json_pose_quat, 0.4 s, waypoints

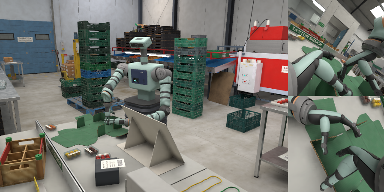R 463 44 61, -57 -16 -81, 77 24 -59, 81, tips 12 -12 103, 18 88 104, 4 92 104. L 514 89 79, 1 -100 -9, -99 0 -14, 81, tips 12 17 100, 17 -95 100, 3 -96 102. Base. Camera 1588 1293 655, -75 -62 -24, -64 77 1
{"right": {"position": [0.463, 0.044, 0.061], "rotation": [0.190, -0.567, -0.763, 0.244], "gripper": 0.081, "thumb": [0.012, -0.012, 0.103], "index": [0.018, 0.088, 0.104], "middle": [0.004, 0.092, 0.104]}, "left": {"position": [0.514, 0.089, 0.079], "rotation": [0.439, 0.487, -0.555, 0.512], "gripper": 0.081, "thumb": [0.012, 0.017, 0.100], "index": [0.017, -0.095, 0.100], "middle": [0.003, -0.096, 0.102]}, "base": [0.000, 0.000, 0.000]}

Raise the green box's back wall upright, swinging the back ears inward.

{"right": {"position": [0.466, 0.043, 0.038], "rotation": [0.199, -0.579, -0.747, 0.259], "thumb": [0.013, -0.012, 0.103], "index": [0.018, 0.091, 0.104], "middle": [0.004, 0.092, 0.105]}, "left": {"position": [0.512, 0.088, 0.076], "rotation": [0.438, 0.483, -0.555, 0.516], "thumb": [0.005, 0.019, 0.097], "index": [0.017, -0.096, 0.100], "middle": [0.003, -0.096, 0.101]}}
